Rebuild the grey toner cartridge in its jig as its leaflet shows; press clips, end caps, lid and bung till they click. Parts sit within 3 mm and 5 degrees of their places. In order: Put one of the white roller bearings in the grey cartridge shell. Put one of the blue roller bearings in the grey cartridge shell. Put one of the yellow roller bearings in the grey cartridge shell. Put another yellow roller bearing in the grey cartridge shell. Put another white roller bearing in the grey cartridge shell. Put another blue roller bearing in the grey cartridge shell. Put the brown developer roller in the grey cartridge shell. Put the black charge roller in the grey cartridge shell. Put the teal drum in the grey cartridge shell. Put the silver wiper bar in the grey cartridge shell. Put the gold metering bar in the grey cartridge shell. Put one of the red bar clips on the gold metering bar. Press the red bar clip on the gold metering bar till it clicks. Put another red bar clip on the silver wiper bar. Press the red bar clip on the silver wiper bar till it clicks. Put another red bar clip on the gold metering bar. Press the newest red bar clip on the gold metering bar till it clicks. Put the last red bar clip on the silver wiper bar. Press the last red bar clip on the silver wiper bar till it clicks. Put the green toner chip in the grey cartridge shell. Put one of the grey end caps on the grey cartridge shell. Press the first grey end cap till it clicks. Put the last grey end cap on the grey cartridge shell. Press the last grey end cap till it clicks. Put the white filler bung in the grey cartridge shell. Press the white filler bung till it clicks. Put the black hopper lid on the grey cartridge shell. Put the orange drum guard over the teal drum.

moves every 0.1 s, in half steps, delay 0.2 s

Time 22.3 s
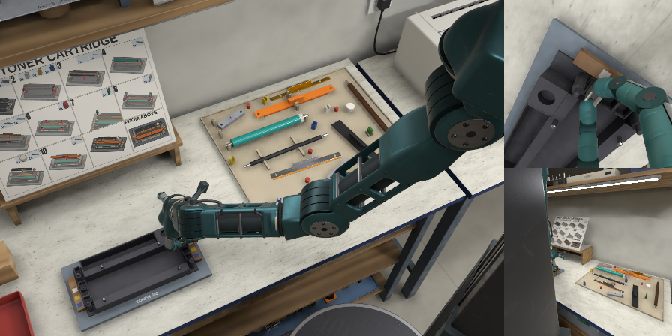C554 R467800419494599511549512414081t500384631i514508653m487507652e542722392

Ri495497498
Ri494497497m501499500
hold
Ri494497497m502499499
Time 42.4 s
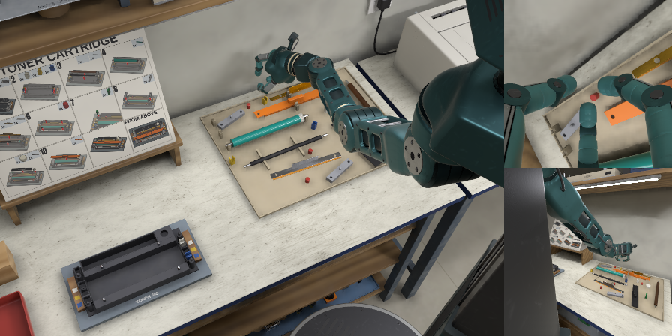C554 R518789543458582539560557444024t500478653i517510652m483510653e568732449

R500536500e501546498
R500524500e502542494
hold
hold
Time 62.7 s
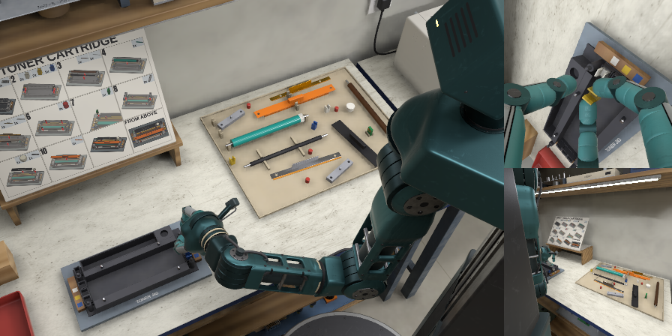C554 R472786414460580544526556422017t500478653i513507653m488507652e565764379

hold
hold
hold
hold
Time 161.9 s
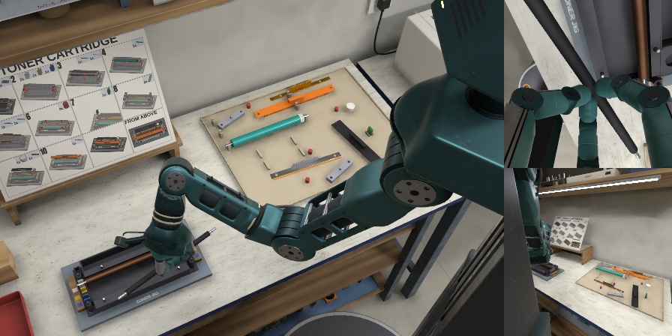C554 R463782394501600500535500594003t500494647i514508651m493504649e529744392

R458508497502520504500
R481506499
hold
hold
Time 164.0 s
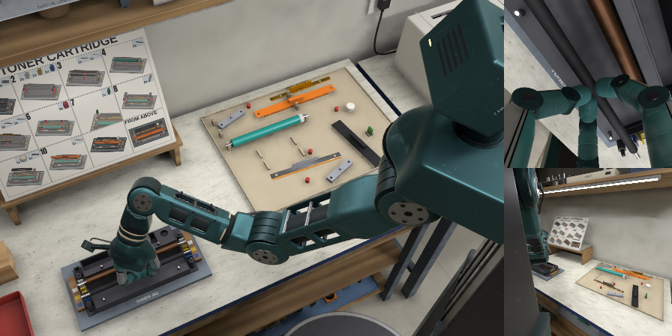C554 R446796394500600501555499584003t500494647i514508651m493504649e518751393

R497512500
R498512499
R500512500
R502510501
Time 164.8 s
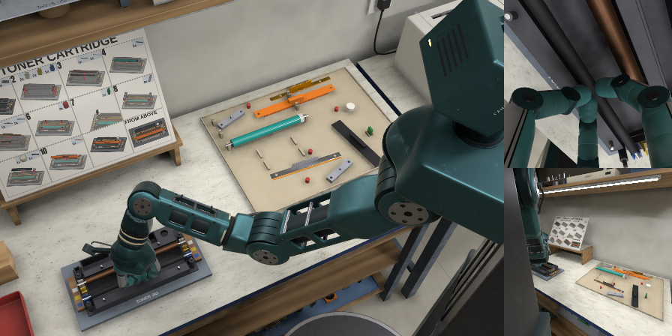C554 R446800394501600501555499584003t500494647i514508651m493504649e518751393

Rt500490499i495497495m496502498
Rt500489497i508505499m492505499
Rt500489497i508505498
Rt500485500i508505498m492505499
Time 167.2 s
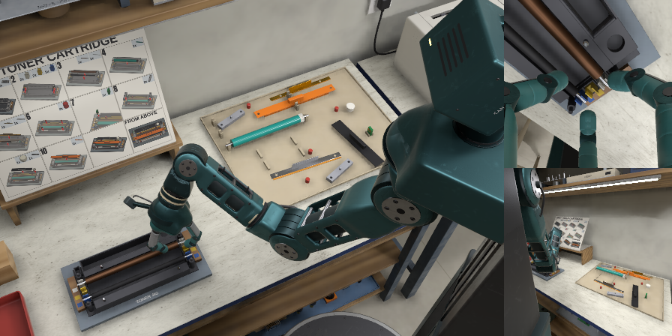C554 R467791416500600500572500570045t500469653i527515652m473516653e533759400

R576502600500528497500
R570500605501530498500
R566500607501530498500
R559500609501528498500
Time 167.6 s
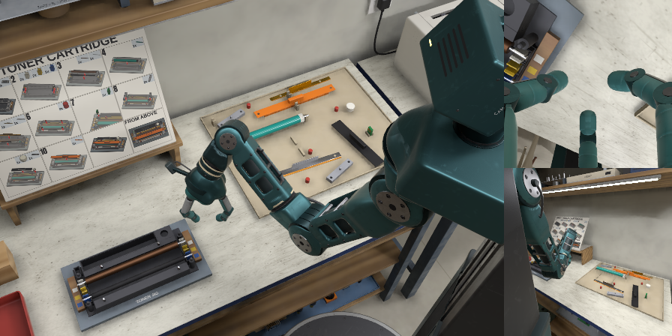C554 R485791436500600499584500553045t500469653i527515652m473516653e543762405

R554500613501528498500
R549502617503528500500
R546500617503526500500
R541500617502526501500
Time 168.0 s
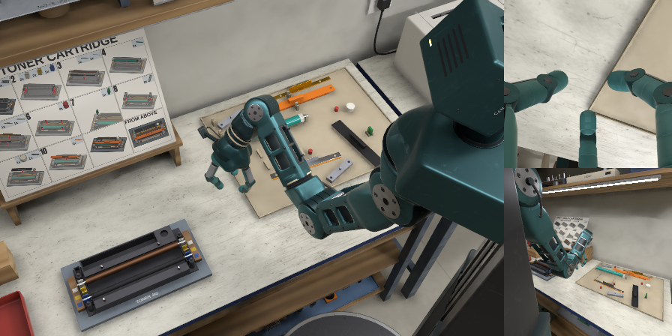C554 R499791459500600499594500534045t500469653i527515652m473516653e548759415

R540500618502526501500
R540500618501524498500
R540502618501522498500
R541512614502522501500
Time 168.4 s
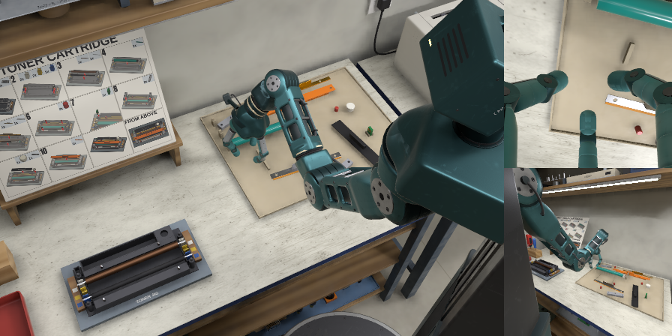C554 R508791481500600499599500517045t500469653i527515652m473516653e551752429

R539520603502520501500
R528528570503514500500
R515532541503510500500
R504522515
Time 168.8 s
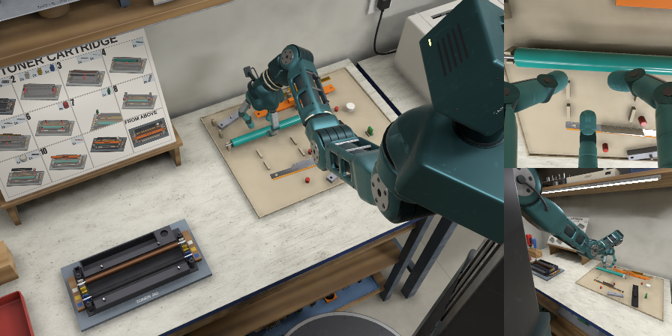C554 R517793505500600498600500500045t500469653i527515652m473516653e553738445

hold
R498502499
hold
hold
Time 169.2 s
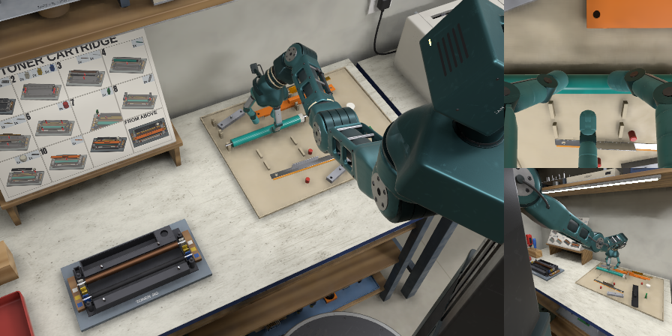C554 R521798513500600499600500494045t500469653i527515652m473516653e554732449

R498510499502500501500
R498520499503498500500
R500526500
R499524502
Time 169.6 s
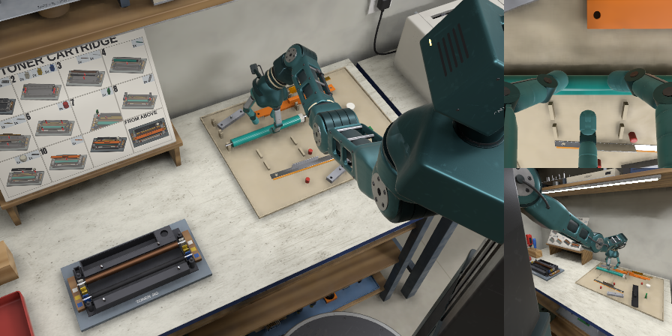C554 R520799513500600500600500494045t500469653i527515652m473516653e554733448

R499520502
R500514500
R500506500
hold
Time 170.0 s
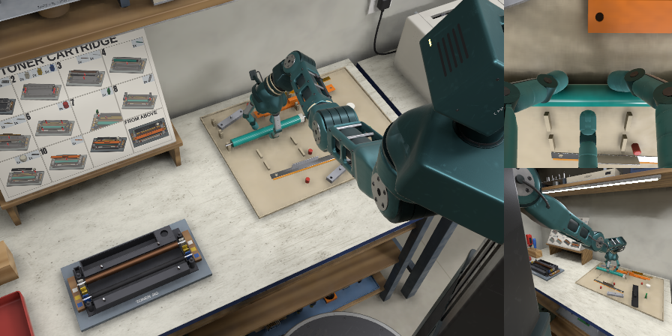C554 R520804513500600500600500495045t500469653i527515652m473516653e553731449

hold
Rt500510500i492495500m508495500
hold
hold
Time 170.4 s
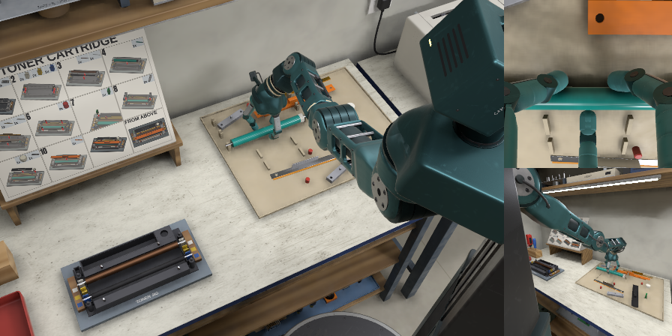C554 R520805513500600501600500495045t500469653i526515652m473516653e553731450

Rt500504499m505497499
Rt500505498i496498499m508495497
Rt500507497i495497499m511494495
Rt500507497i494497499m514492494
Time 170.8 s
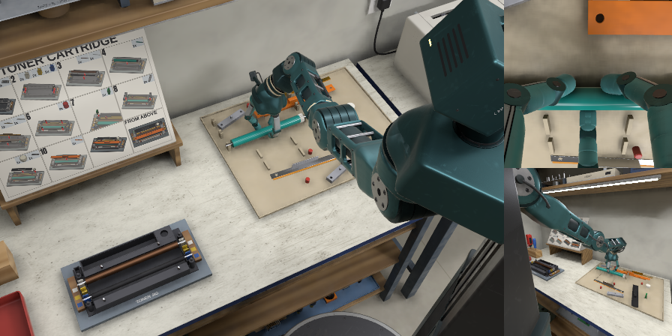C554 R520805513500600501600500495031t500477653i520512653m478513654e553731450

Rt500508496i493496498m516491492
Ri493496497m518490491
hold
hold
hold
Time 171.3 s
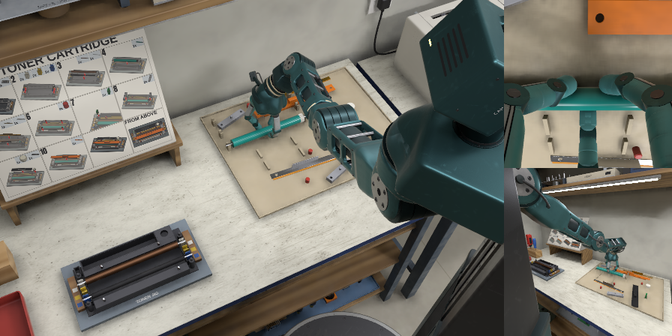C554 R520805513500600501600500495028t500478652i519511653m479512653e553731450

R500492500e501494498
R500482500e501484498
R500470500e501470498
R500458500e501466498
R500450500e502468494
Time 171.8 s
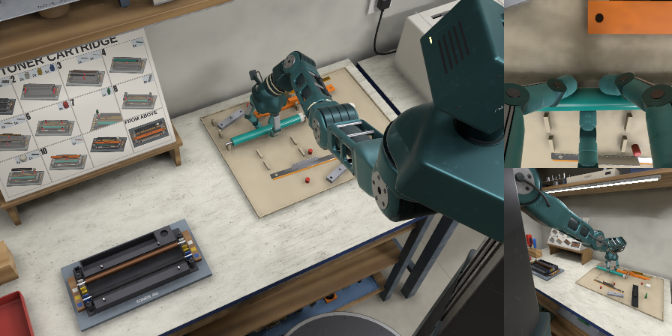C554 R520803513500600501600500495028t500478652i519511653m479512653e553729450

R501454498e501468496
R501458498e501464498
R500460500e501462498
R500462500e500462500
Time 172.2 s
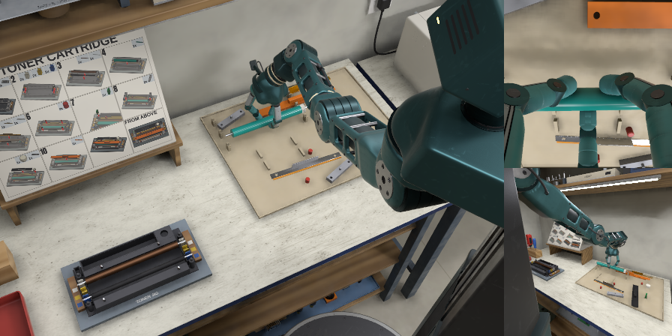C554 R520794513500600501600500495028t500478652i519511653m479512653e554723449

R498464499e500462500
R498464499e500462500
R500464500e500462500
R500464500e500462500
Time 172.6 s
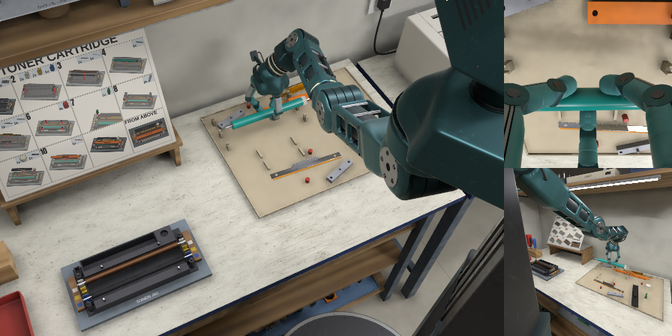C554 R520785513500600501600500495028t500478652i519511653m479512653e554715449

R500462500e501462498
R500462500e501462498
R501464498e501462498
R501462498e501460498
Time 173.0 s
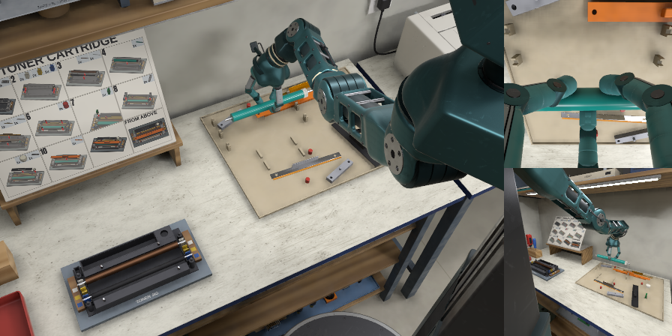C554 R520778513500600501600500495028t500478652i519511653m479512653e553706449

R500460500e500458500
R500460500e500460500
R500462500e500460500
R500470500e500456503
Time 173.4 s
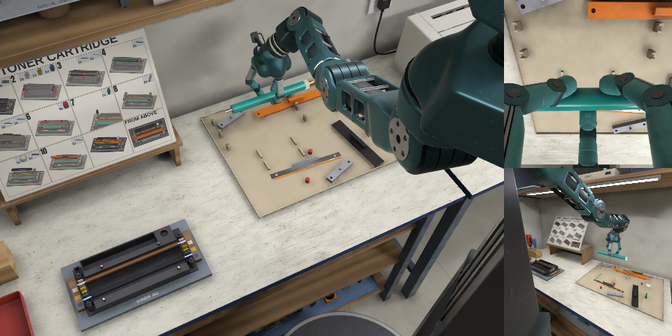C554 R520769513500600501600500495028t500478652i519511653m479512653e554698449

R500484500e500466503
Re500486500
hold
hold
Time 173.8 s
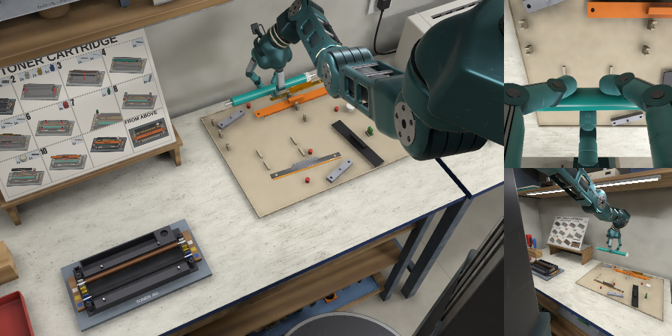C554 R520764513500600501600500495028t500478652i519511653m479512653e553690450

hold
hold
R492486484499502502500
R481476464
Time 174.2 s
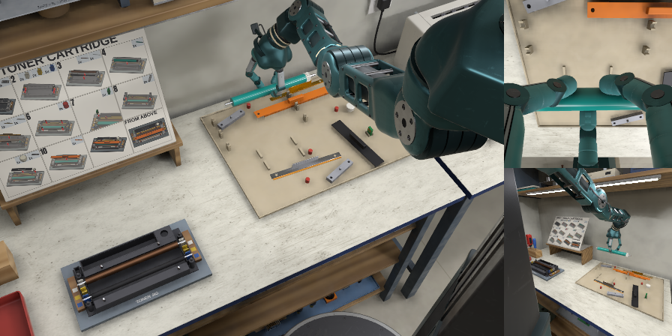C554 R520764513500600501600500495028t500478652i519511653m479512653e553690450

R471482434
R463492411
R459498393
R456498387
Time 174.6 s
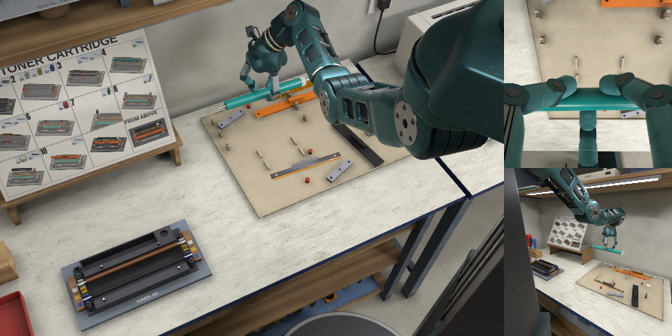C554 R517760506499600500600501494028t500478652i519511653m479512653e553700441

R456498384
R456500384
R456500384
R452500386
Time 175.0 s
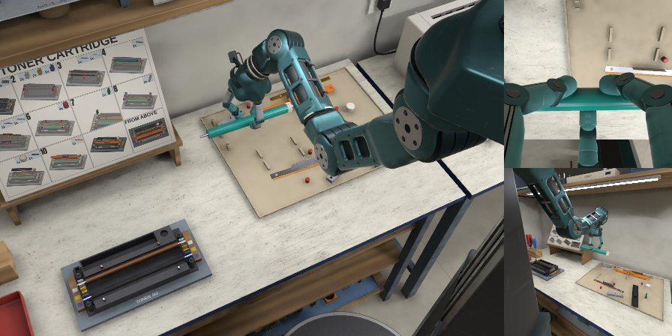C554 R506760480500600501600501494028t500478652i519511653m479512653e552715422

R446498387
R442500389
R437502393
R433504395
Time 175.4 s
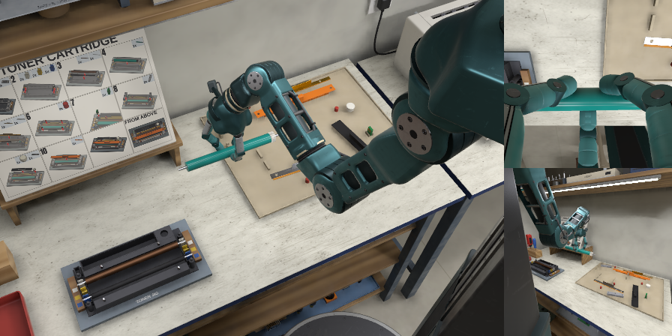C554 R496760458500600501600500494028t500478652i519511653m479512653e551722406

R427506400
R422510404
R416516407
R414522411
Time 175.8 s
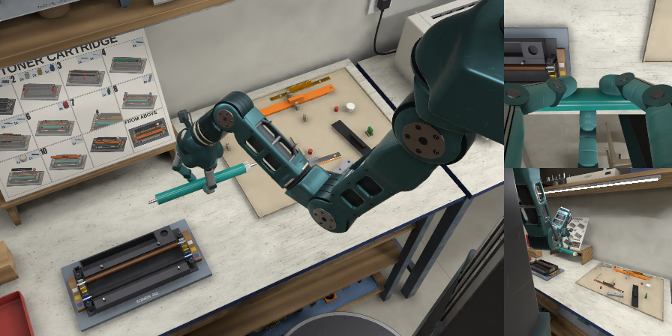C554 R479761433500600500600500494028t500478652i519511653m479512653e548724397

R415530416
R414540421
R418554429
R424570435
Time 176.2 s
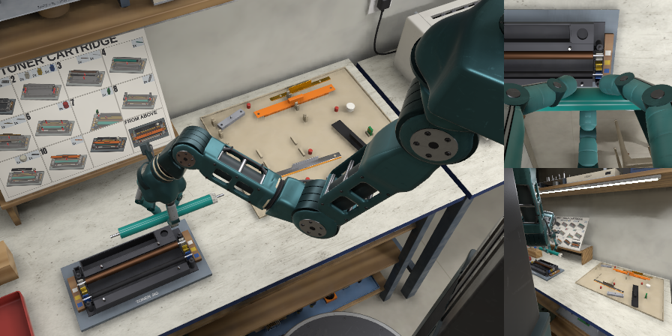C554 R460767415500600500600500494028t500478652i519511653m479512653e540722392

R438582450
R453590469
R470584483
R486566495
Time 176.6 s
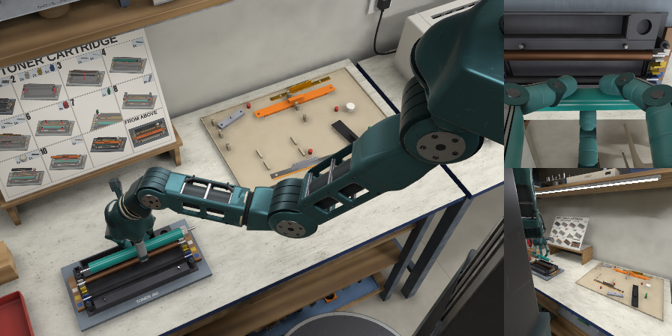C554 R445783403501600500600499495028t500478652i519511653m479512653e528717389

R497540500
hold
R500502503
hold
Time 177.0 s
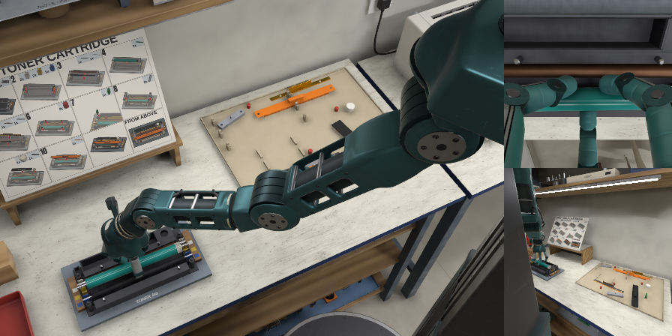C554 R442795401500600500600500494028t500478652i519511653m479512653e519711389

hold
R500504500501502498500
R501510498502502497500
R501510498502500497500
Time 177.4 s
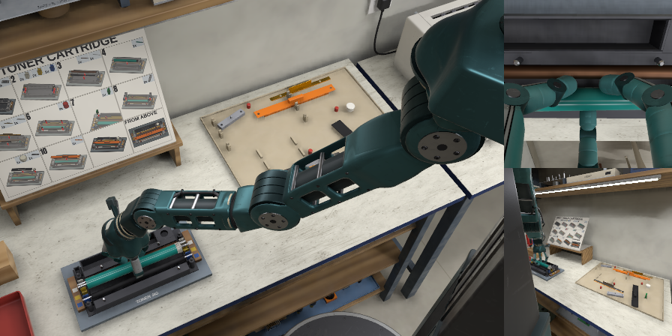C554 R442795401500600500600500494028t500478652i519511653m479512653e519711389

R500508500
hold
Rt500500501i500500499m504498499
Rm506497498
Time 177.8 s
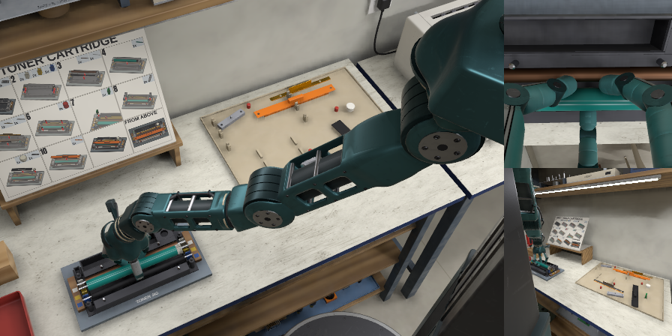C554 R442797401501600502600499494028t500478652i519511653m479512653e516709389

Rt500500502m508495497
Rm512493495
Ri497499499m514492494
Ri496498500m517490493
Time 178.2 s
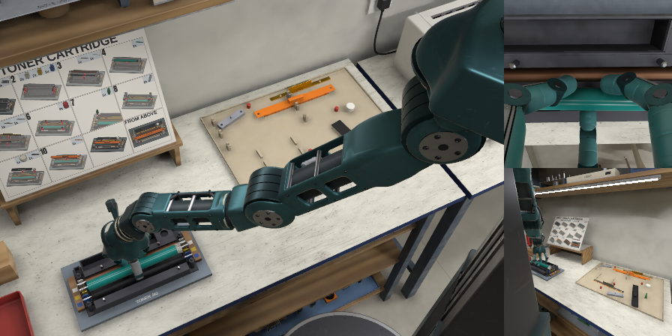C554 R442797401501600502600499494030t500478653i520511652m478513654e516709389

R501504498500498497500
hold
Rt500500498i498499499m504498498
Rt500501496i497498497m506497496
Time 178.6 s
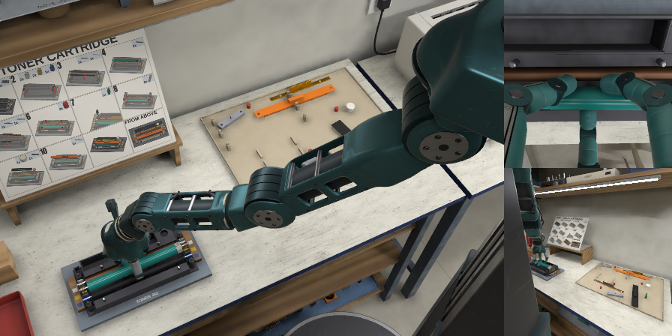C554 R442797401501600502600499495029t500478654i520511653m479512654e516709389

Rt500502495m508496495
Ri496498497m510494494
Rt500503499m513492493
Rt500504502m515491493
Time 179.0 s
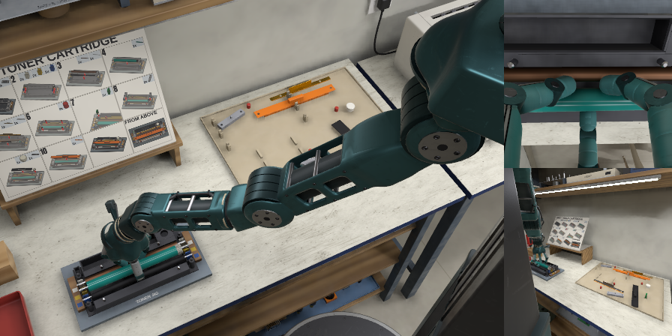C554 R442797401502600502600498495030t500478651i519511652m478513653e516709389

hold
Rt500501502i499500501m503498500
Rt500501502i499499503m505497501
Rt500493501i505503502m500500501
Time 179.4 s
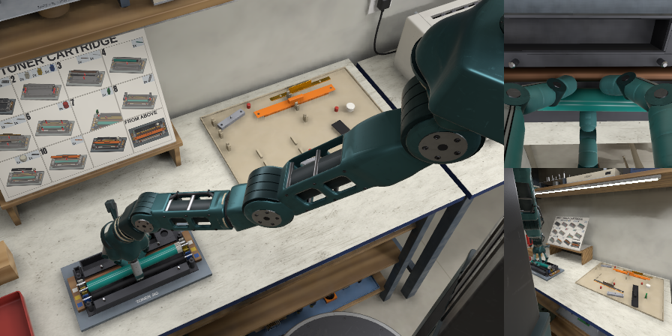C554 R442797401502600502600498495029t500478652i519511651m479512652e516708389

Rt500485500i508505500m499501499
Rt500486498i508505498m496502497
Rt500486497i508505497
Rt500490497i501501498m498501499
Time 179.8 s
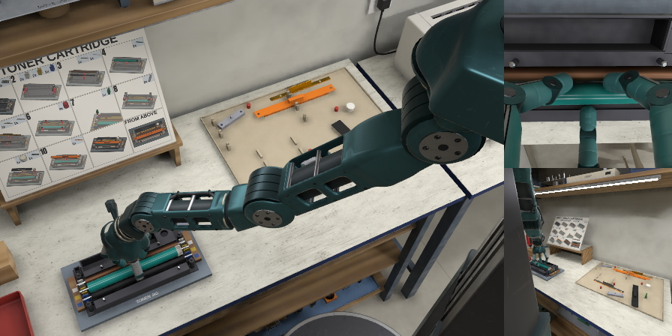C554 R442797401502600502600498495039t500471653i524514653m477513653e516709389

Rt500498499i498499499
Rt500507502i496498501m501500501
Rt500510503
R500500500i499499501
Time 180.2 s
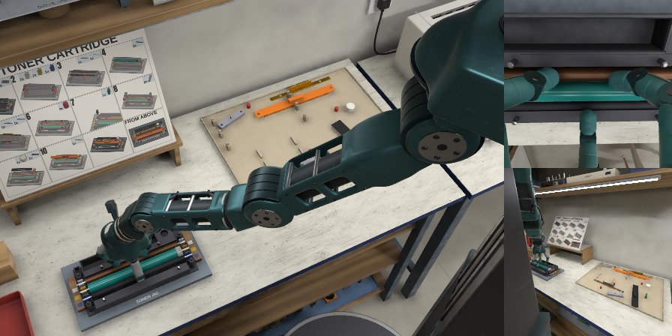C554 R442797401502600501600498495049t500461650i527515651m475515652e516709389

Rt500509501
Rt500510501
Rt500510500
Rt500504500
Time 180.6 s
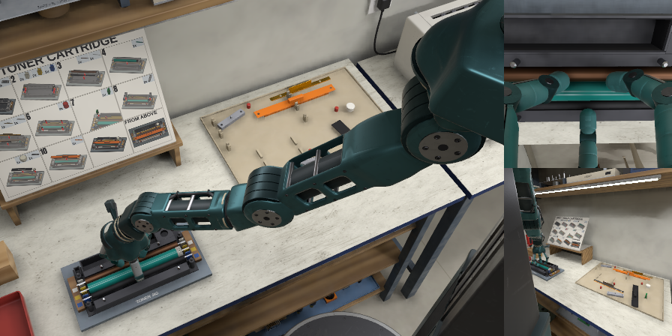C554 R442797401502600501600499495040t500472653i525515652m475514653e516708389

Rt500496499
R504494501t500488499
R505482504t500486498
R524472522500504500500t500490499
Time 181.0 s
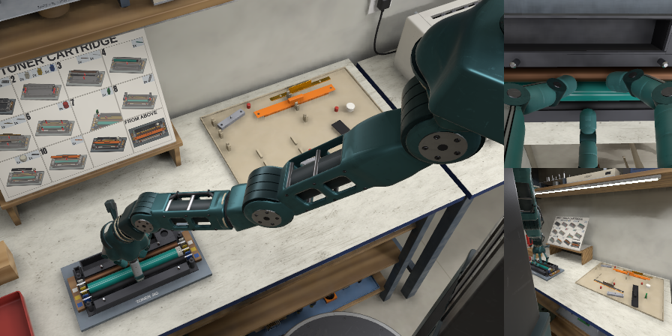C554 R442797401502600501600498495037t500476652i525515652m475514653e516708389

R551468542500506500500t500500501
R579478562500510500500t500505501
R592490577500514500500
R599500584500516500500t500503500
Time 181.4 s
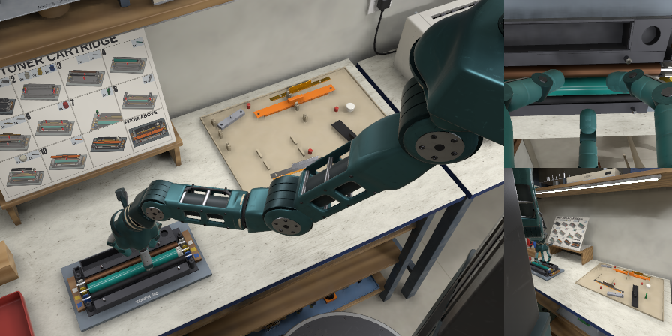C554 R449791407502600501600498492044t500466652i525515652m475514653e526716390

R598502586500518500500
R597500585501522498500
R595500584501522498500
R597500585500522500500
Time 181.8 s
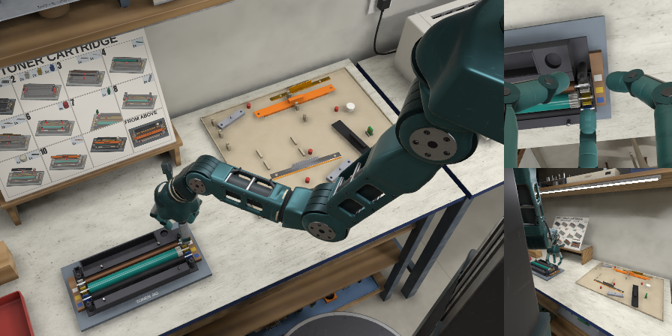C554 R471791424501600501598499479041t500471652i525515652m475514653e544724391

R599500584500522500500
R597500585501526498500
R595500586501534498500
R594500585500538500500
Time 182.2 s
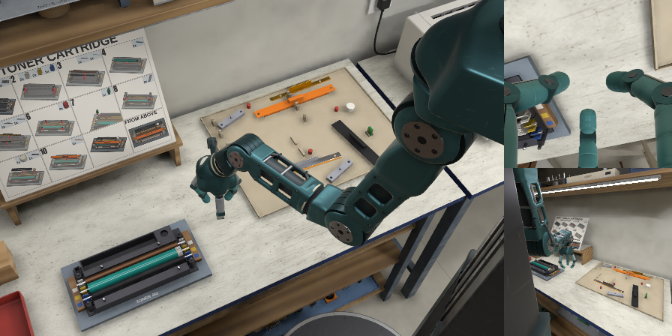C554 R492790441501600500593500463041t500471652i525515652m475514653e556727391

R595500584500538500500
R597500585501538498500
R598500586501538498500
R598502583503538500500
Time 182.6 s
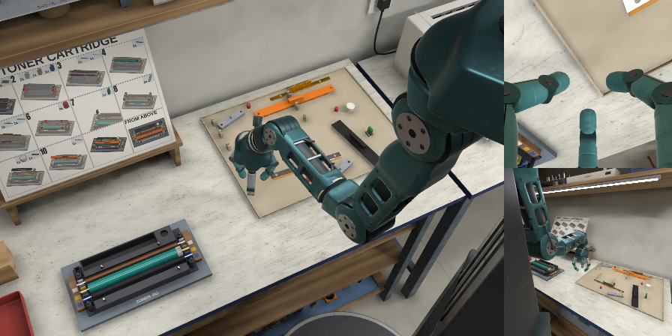C554 R510790457500600500581500442041t500471652i525515652m475514653e562727392

R599506582503538500500
R596516579501542498500
R590528573501544498500
R567536551501536498500
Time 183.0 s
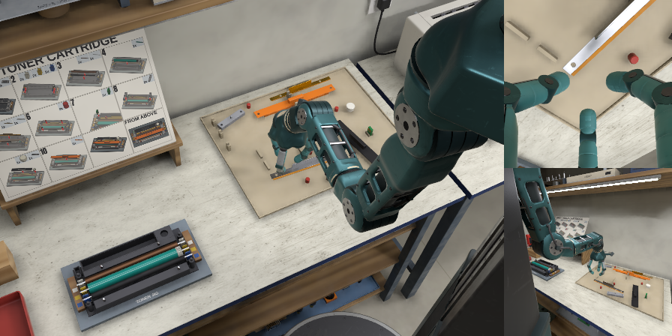C554 R535791476499600500559500419041t500471652i525515652m475514653e565727398

R539538528501524498500
R516526512
R504510505503504500500
R500502500
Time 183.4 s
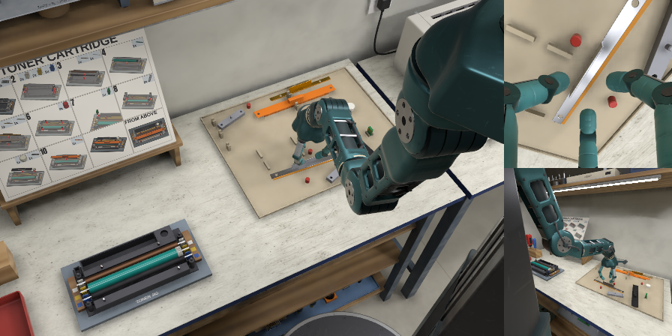C554 R547798485500600500540500408041t500471652i525515652m475514653e566725405

hold
Rt500501500i499500500m502499500
Rt500506500i494497500m507496500
Rt500511500i490494500m510494500
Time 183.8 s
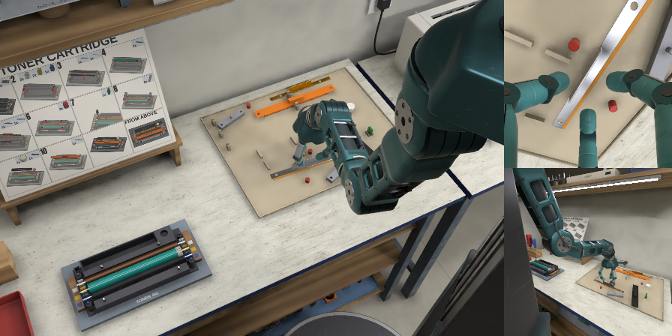C554 R548799485500600501538501408041t500471652i525515652m475514653e566725406

Rt500510500m505497500
Rt500504500i496498500m505497499
Rt500502499i497498499m504498498
Rt500509496i488493494m514492493
